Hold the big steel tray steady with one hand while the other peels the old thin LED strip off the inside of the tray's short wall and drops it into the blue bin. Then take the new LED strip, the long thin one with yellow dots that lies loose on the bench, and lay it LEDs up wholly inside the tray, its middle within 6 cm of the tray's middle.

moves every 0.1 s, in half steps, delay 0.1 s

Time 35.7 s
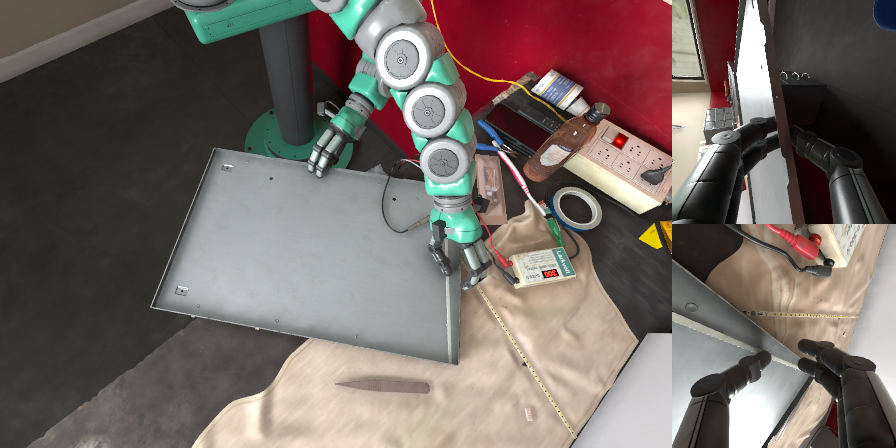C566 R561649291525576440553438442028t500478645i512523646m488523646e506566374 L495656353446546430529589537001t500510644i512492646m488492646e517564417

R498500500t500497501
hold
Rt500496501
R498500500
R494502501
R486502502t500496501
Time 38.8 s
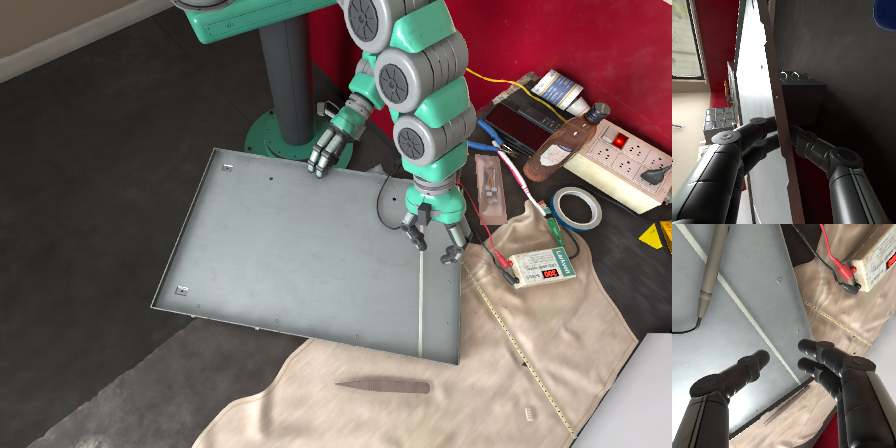C566 R549638301523590464580461455030t500476646i512523646m488523646e498548372 L495656353446547430529589537001t500510644i512492646m488492646e517564417

R497496504505494505500
R500496500502498502500
hold
hold
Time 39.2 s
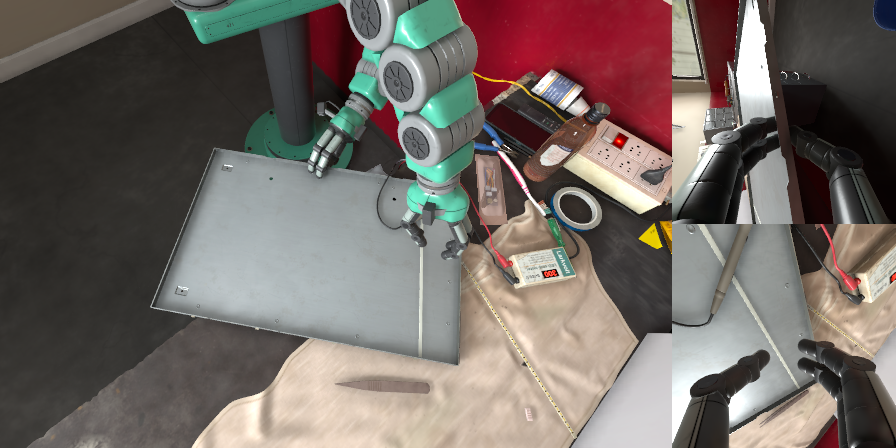C566 R549637302521592468584466458030t500476646i512523646m488523646e498548371 L495656353446547430529589537001t500510644i512492646m488492646e517564417

hold
Rt500497501i500503501m500504501
Rt500484504i500516504m500517504
Rt500469504i500534504m500535504
Rt500457499i500539500m500539500
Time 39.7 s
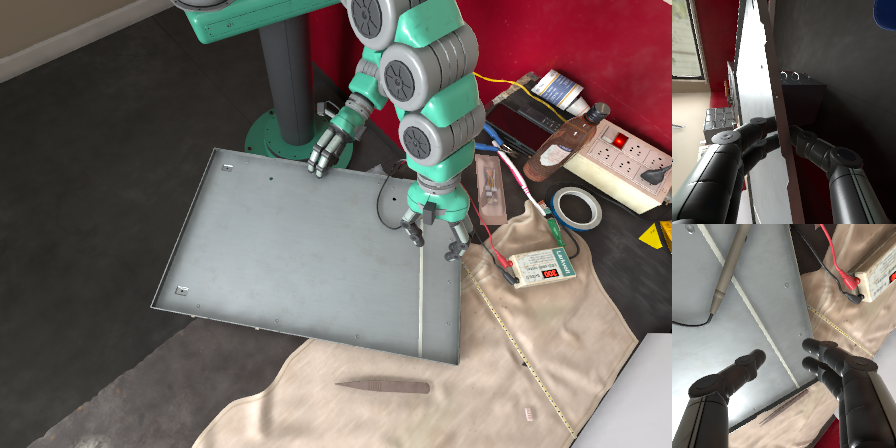C566 R549636302521592468584466458040t500471647i512528648m488528648e498548371 L495656353446547430529589537001t500510644i512492646m488492646e517564417

Rt500465496i500534496m500534496
Rt500480496i500521496
Rt500492497i500510497m500510497
Rt500496499
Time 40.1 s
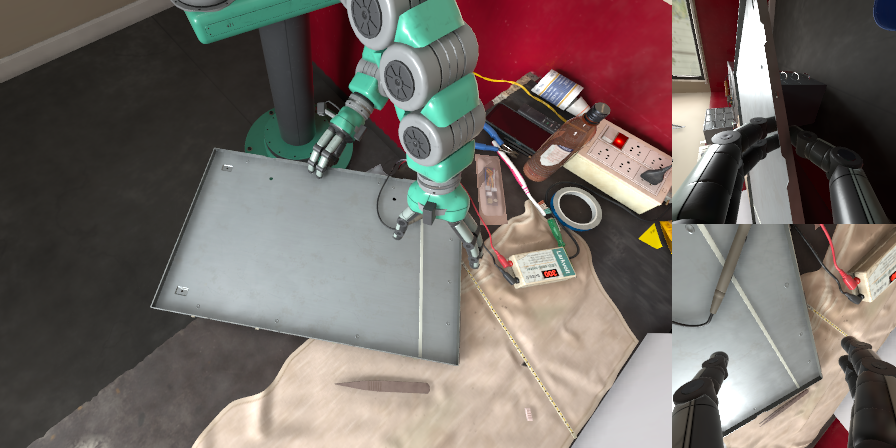C566 R549636302521592468584466458126t500427646i512572648m488572647e498548371 L495656353446547430529589537001t500510644i512492646m488492646e517564417

Rt500498499m500501499
Rt500511500i500495500m500494500
R500502502502498502500i500489500m500489500 Li500505498
R500504502504496503500t500511500i500488500m500488500
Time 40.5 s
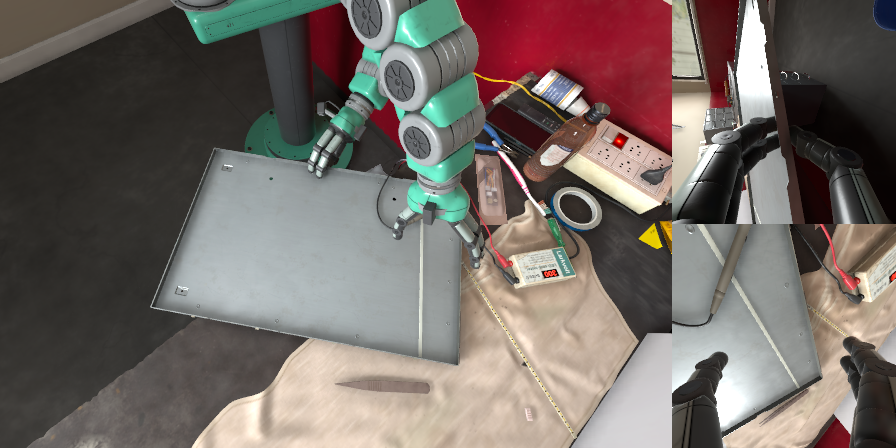C566 R549636302521592468584466458121t500432646i512570647m488569647e498548371 L495656353446547430529589537001t500510644i512492646m488492646e517564417

R500506502504494503500t500508500i500489500m500489500
R499506504503492505500t500506500i500489500m500489500
R501508506503492505500t500505500i500489500m500489500
R501510506505492505500t500505500i500489500m500489500
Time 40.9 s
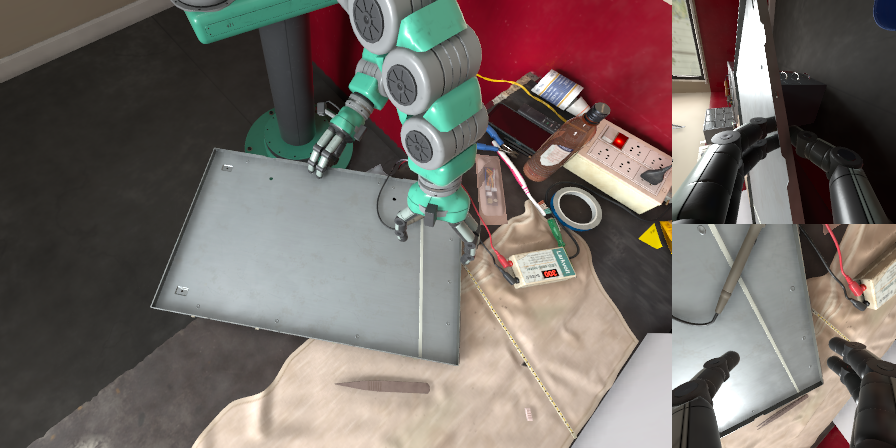C566 R549637303520594472587470461096t500442646i512555647m488555647e499549369 L495656353446547430529589537001t500510644i512492646m488492646e517564417

R499510506507492507500t500506499i500489497m500489496
R499510506507490507500t500507499i500489493m500489492
R501510506505488507500t500508499i500488487m500487486
R501512508507490507500t500509497i500488487m500488488
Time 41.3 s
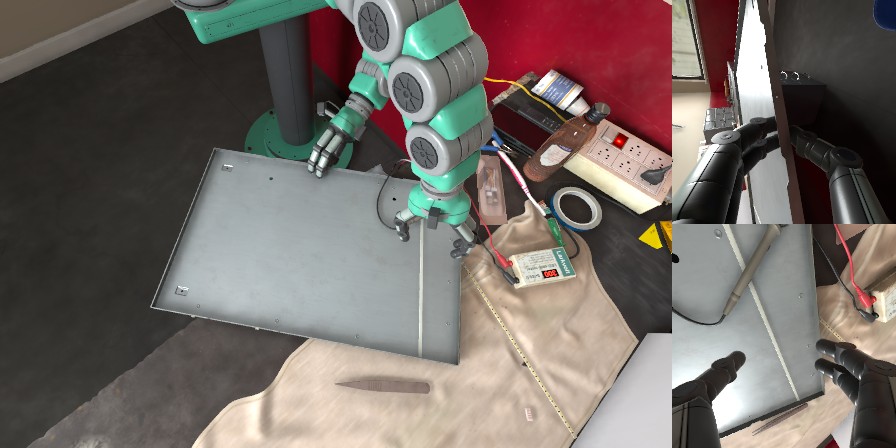C566 R549639304517596476590475465076t500448645i512542644m488541643e500552368 L495656353446547430529589537001t500510644i512492646m488492646e517564417

R501510506507490507500t500509494i500489491m500489492
R501508504507488507500t500509490i500490496m500490497
R501512506507488507500t500512487i500491499m500490499
R501514506505490507500t500511490i500488499m500488499
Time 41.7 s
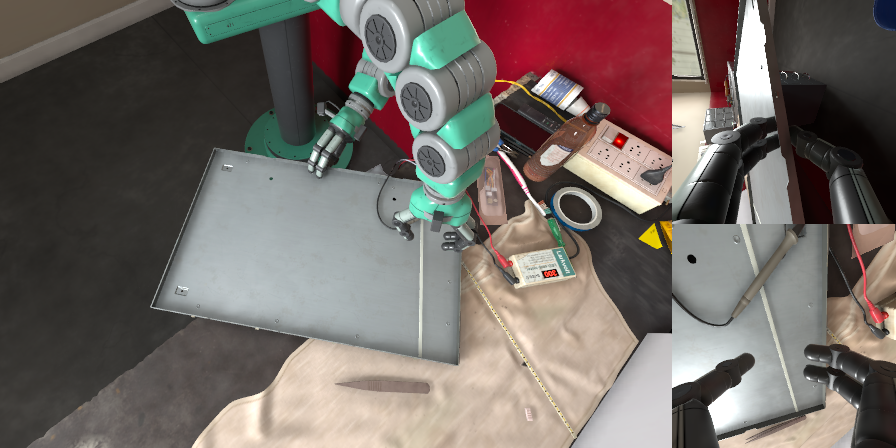C566 R549642306513598484595483473046t500462637i512526631m488525631e501557365 L495656353446547430529589537001t500510644i512492646m488492646e517564417

R501510506505490507500t500508495i500495500m500495500
R501508506507490507500t500506499i500495500m500495500
R499510506507490507500t500505500i500496500m500497500
R499512506505490505500t500506500
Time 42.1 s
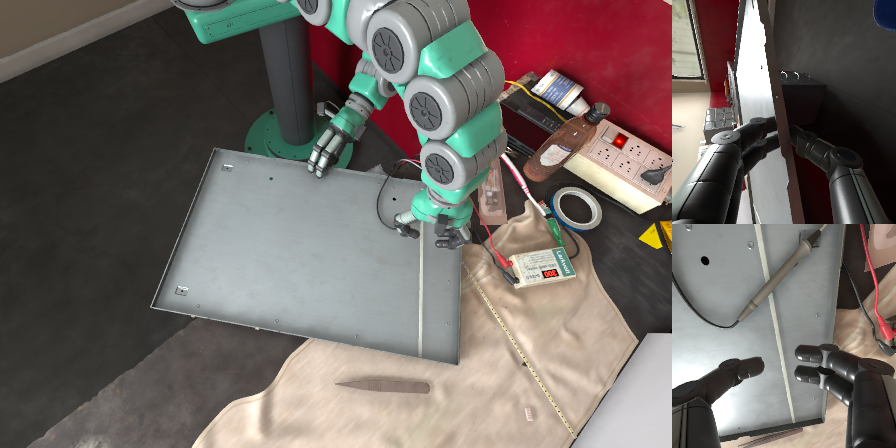C566 R549644307509599489597489480027t500473630i512518631m488517631e503563363 L495656353446547430529589537001t500510644i512492646m488492646e517564417

R501508504505492505500t500507500
R502506502503494505500t500506500
R499512504503494505500t500505500
R500510502503494505500t500500499
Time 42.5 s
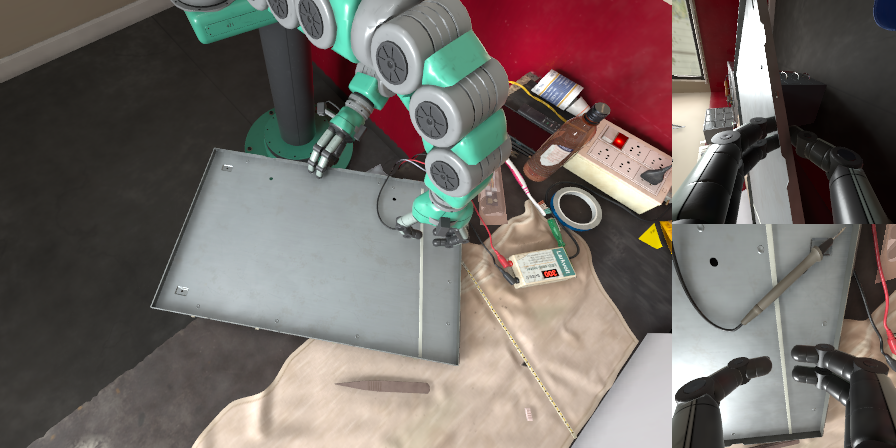C566 R549646308506600492599493485017t500480630i512515631m488515630e504570362 L495656353446547430529589537001t500510644i512492646m488492646e517564417

R499514504t500502498i500498499m500497499
R500516502502498500500t500503500i500501500m500500501
R500516500t500503499i500499499m500499499
R500516500t500501500i500501500m500501500
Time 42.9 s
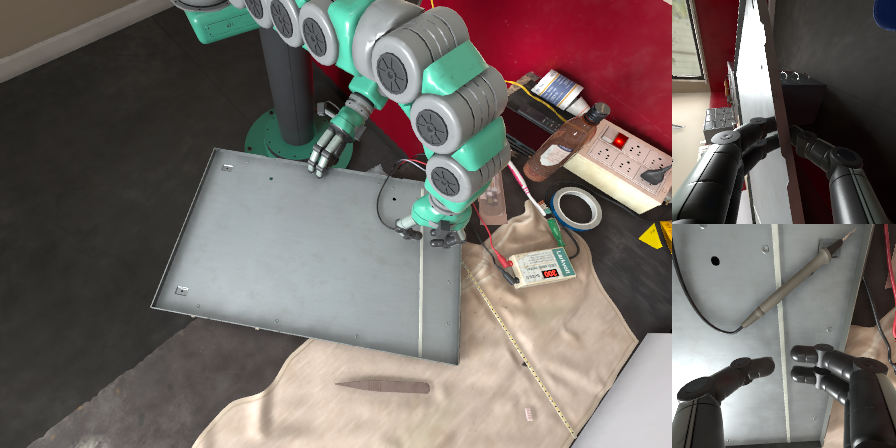C566 R549649309504600495599495488014t500483629i512515630m488514631e505576361 L495656353446547430529589537001t500510644i512492646m488492646e517564417

R500514500t500500501m500501500
R500510500t500500501
R500512500
R500506500
